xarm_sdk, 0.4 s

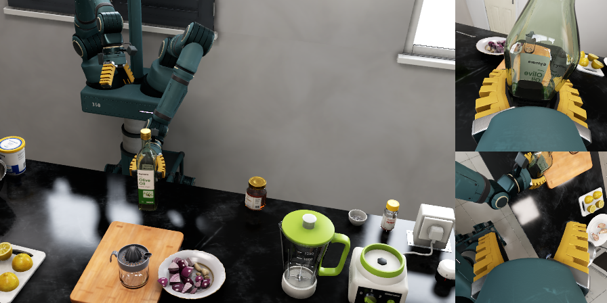R 545 124 362, 36 22 -91, 91 -31 29, 81. L 703 267 145, 96 15 -25, 15 -99 0, 59. Camera 2154 765 1245, -82 -14 -55, -20 98 5
right.set_servo_cartesian([544.8, 124.3, 361.7, 162.2, -18.1, 77.0])
right.set_gripper_position(785)
left.set_servo_cartesian([703.4, 267.5, 145.4, -179.7, -75.8, 8.4])
left.set_gripper_position(576)

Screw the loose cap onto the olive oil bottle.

right.set_servo_cartesian([543.9, 124.1, 361.6, 162.4, -18.1, 76.9])
right.set_gripper_position(781)
left.set_servo_cartesian([724.2, 291.5, 138.5, -179.5, -75.9, 8.2])
left.set_gripper_position(479)
